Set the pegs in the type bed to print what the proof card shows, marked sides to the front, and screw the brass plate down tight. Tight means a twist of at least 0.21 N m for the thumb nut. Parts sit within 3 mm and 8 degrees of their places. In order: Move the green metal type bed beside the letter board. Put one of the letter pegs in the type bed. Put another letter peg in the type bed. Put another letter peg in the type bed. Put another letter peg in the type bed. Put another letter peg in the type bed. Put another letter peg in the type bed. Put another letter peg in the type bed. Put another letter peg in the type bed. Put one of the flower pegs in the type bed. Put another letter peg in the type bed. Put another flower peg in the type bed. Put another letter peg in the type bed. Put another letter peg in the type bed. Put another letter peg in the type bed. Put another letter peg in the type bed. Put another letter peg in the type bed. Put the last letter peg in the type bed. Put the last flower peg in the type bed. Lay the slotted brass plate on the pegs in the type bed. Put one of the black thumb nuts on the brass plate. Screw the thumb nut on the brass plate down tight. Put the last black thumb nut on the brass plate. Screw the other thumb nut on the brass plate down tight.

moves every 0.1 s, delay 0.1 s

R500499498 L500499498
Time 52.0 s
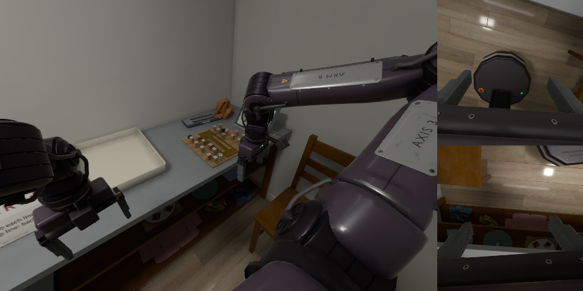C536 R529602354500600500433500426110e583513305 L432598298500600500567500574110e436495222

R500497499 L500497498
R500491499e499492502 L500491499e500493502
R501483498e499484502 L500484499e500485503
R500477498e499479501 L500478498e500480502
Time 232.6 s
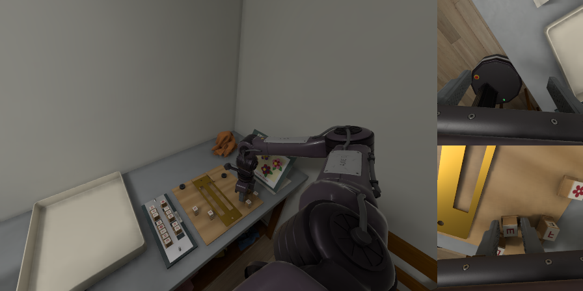C536 R529662371500600500545500589030e581560329 L382598242500600500501500600110e404508172

hold
hold
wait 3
R500492498
R500484498
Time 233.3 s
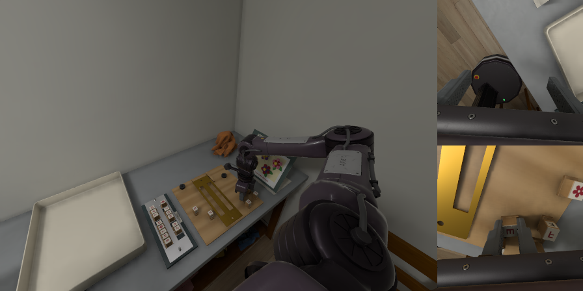C536 R529662371500600500545500589019e581560329 L382598242500600500501500600110e404508172

R499470499
R496460498500501500500
R487463496500503500500
R474474495500504499500
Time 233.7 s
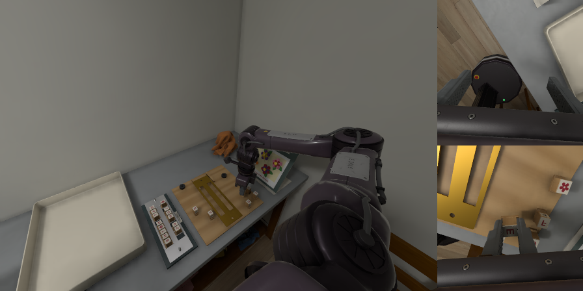C536 R528648371499600501546500589019e583560327 L382598242500600500501500600110e404508172

R460487492500506499500
R449495489500509500500
R444499485500510500500
R444499482500510500500
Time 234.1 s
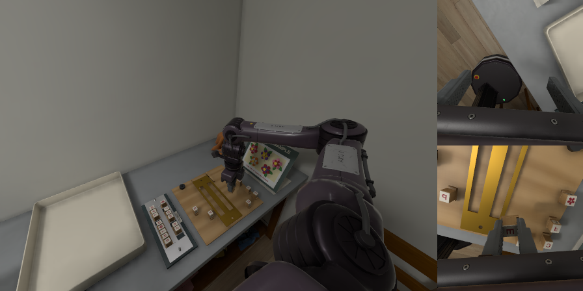C536 R509644368500600500556499583019e570555337 L382598243500600500501500600110e404508172

R445499479500510501500
R445498476500510501500
R445499473500510501500
R446499472500510500500e449492510
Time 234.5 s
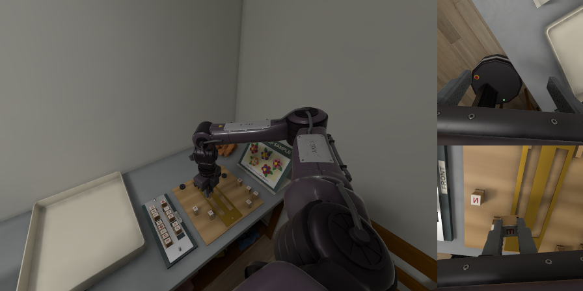C536 R484644359500600500568500574019e550553344 L382598242500600500501500600110e404508172

R449501470500509500500e448493506
R452503469500509501500e451498502
R460510471500508501500e456503499
R469514476500507501500e464506498
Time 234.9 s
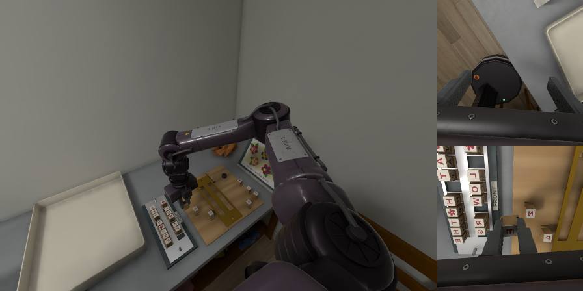C536 R463645346500600500577500563019e530551346 L382598242500600500501500600110e405508172

R482513484e476507498
R491508492500502500500e487506499
R498504497
hold
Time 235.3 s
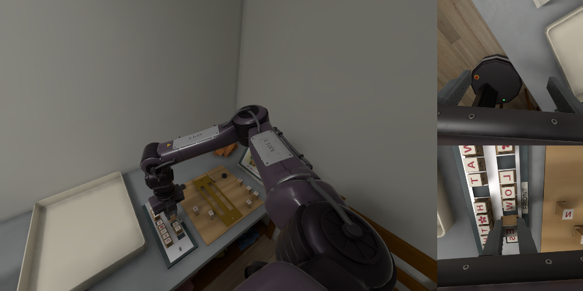C536 R455650341500600500581500559019e523554345 L382598242500600500501500600110e405508172

hold
R501499500
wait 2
R501499500
R502499500
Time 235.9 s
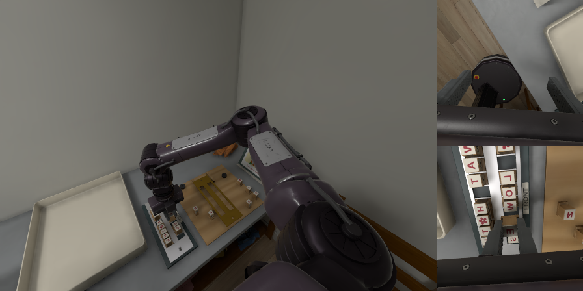C536 R455650341500600500581500559019e523553345 L382598242500600500501500600110e405508172

hold
hold
hold
R501503500
R501506500
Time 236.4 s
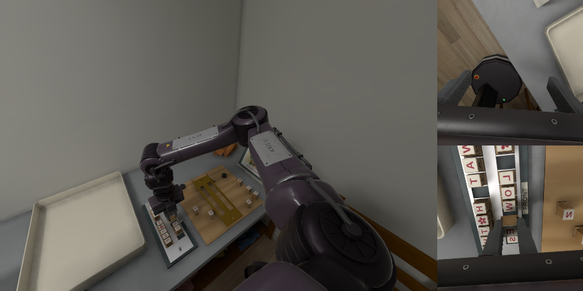C536 R455651341500600500581500559019e523554345 L382598242500600500501500600110e404508172

R501510500
R501513500
R501514499
R501512499
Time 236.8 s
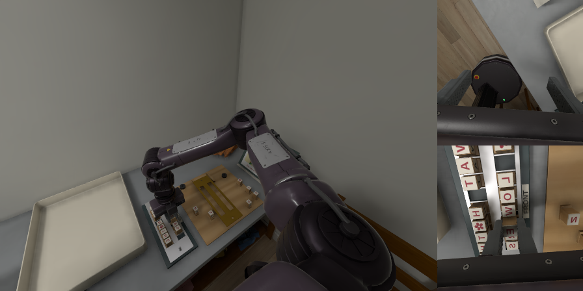C536 R455656341500600500581500559019e522556345 L382598242500600500501500600110e405508172

R502509499
R501506500
R501505500
R501505499
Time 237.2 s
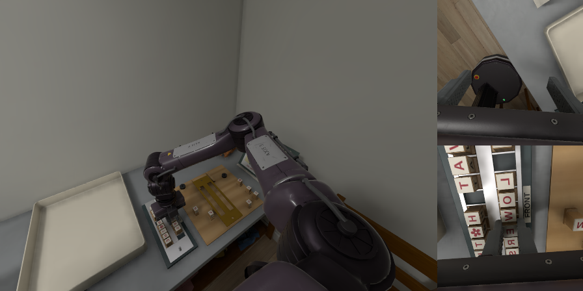C536 R455660341500600500581500559019e522558345 L382598242500600500501500600110e404508172

hold
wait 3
R501500500500500500511
hold
hold
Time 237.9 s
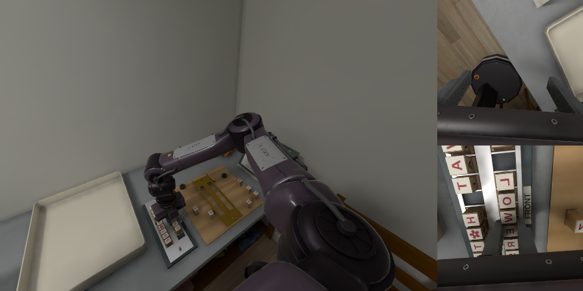C535 R455661341500600500581500559019e521558345 L382598242500600500501500600110e404508172

hold
hold
hold
R501495499
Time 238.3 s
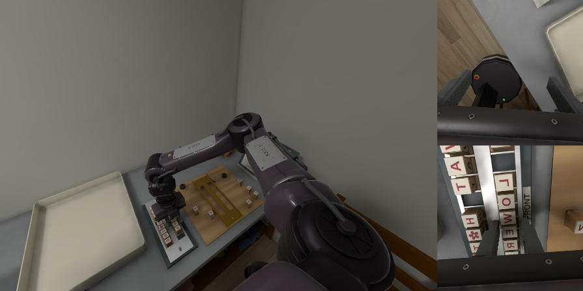C536 R455661341500600500581500559030e521558345 L382598242500600500501500600110e405508172

R501488499
R503479501500502500500
R507470505500504500500
R515472514500509501500
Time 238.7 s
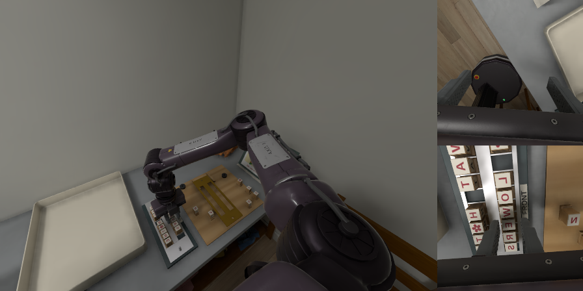C536 R457652342500600500582500557030e525555345 L382598242500600500501500600110e405508172

R526485525500516500500e525494502
R537496533500522500500e531498501
R545499537500525500500e539501500
R550499537500527500500e540503497
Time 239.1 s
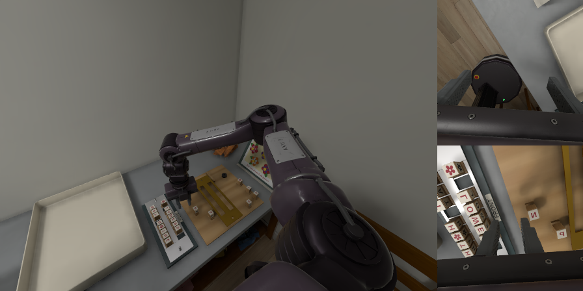C536 R471649355500600500596500529030e540554346 L382598242500600500501500600110e404508172

R552500535500527500500e541503495
R554500532500527500500
R556499530500528500500
R557500526500528499500
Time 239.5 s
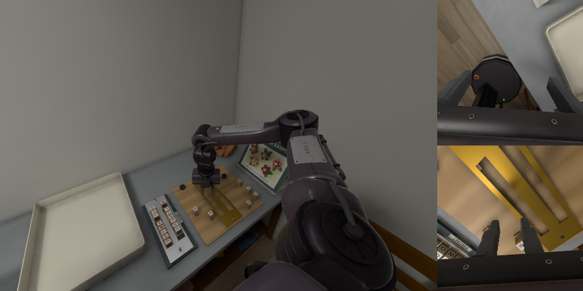C536 R492649368500600500600500492030e554555343 L382599242500600500501500600110e404508172

R558499523500527499500
R560499520501527500500
R561499517501527500500
R557502513500525500500
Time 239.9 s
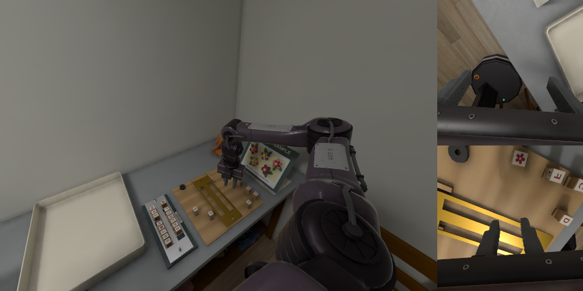C536 R521649379500600500585500448030e575558334 L382599242500600500501500600110e404508172

R549508509500522500500
R535510505500515499500
R519508502500508499500
R508504500501504500500
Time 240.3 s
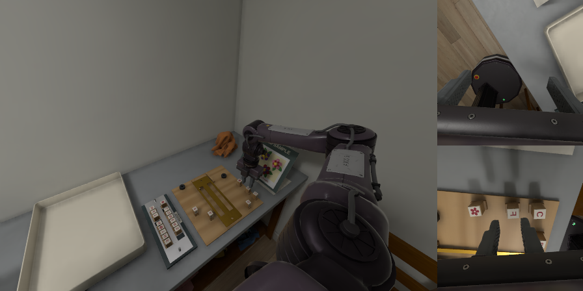C536 R536653382500600500571500430030e581559329 L382598242500600500501500600110e403508172

R503501499
hold
hold
hold
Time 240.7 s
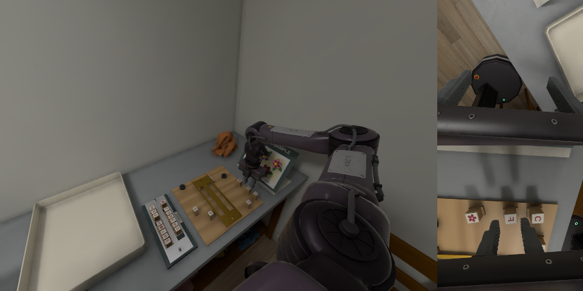C536 R538654382500600500569501428030e582559328 L382599242500600500501500600110e404508172

hold
hold
R499499498
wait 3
R500502499
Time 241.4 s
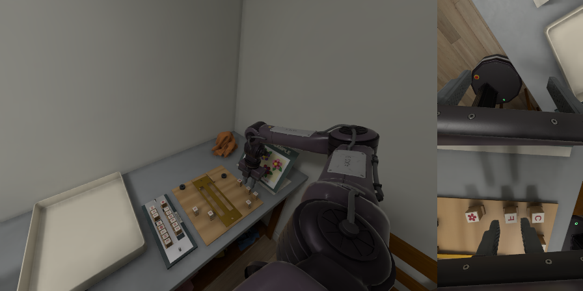C536 R537654382500600500569500428030e582559328 L382599242500600500501500600110e404508172

R501506499500499500500
R502510498
R501513499
R500513499
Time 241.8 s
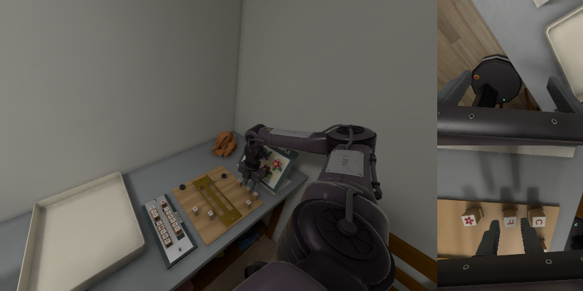C536 R538658382500600500570500429030e581560329 L382599242500600500501500600110e404508172

R500511499
R500508499
R500504498
R500501498
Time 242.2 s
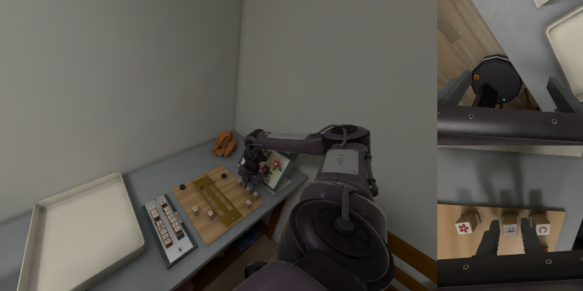C536 R538663382500600500570500429030e580560330 L382599242500600500501500600110e404508172

hold
hold
R500498499500500500470
hold
hold
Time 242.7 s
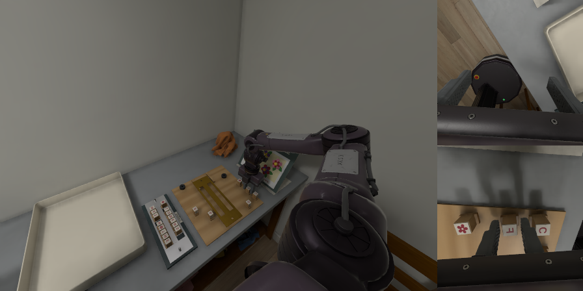C536 R538663382500600500570500428030e579560330 L382599242500600500501500600110e404508172

R500499499
hold
hold
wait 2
R500493499
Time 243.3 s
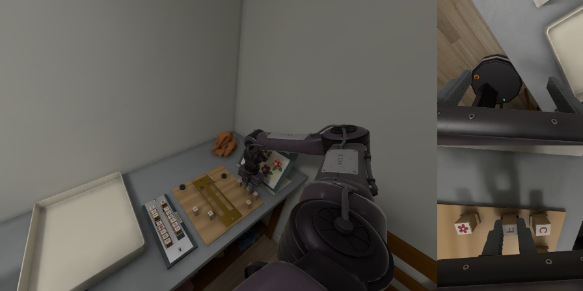C536 R538663382500600500570500429019e579560330 L382599242500600500501500600110e404508172

R500484499
R498468498
R495458497500502500500
R485463496500508499500
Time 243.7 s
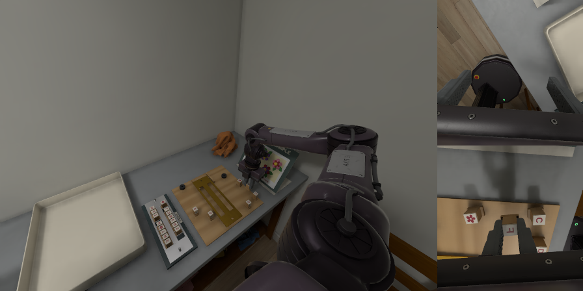C536 R537651382499600501569501428019e582559328 L382599242500600500501500600110e404508172

R472476494499515499500
R457488493500522500500
R447496491500527500500
R442499488500529500500e463494522 Le501500502
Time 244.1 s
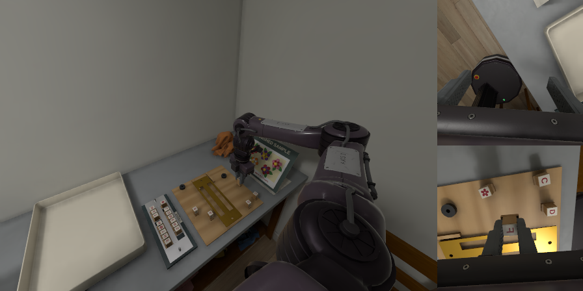C536 R519644380500600500543500410019e574558334 L382599243500600500501500600110e403508172

R441499486500530500500e460492521
R441497486500531501500e458493518
R440499483500531501500e452494517
R440498483500531500500e450492514 Le497500502
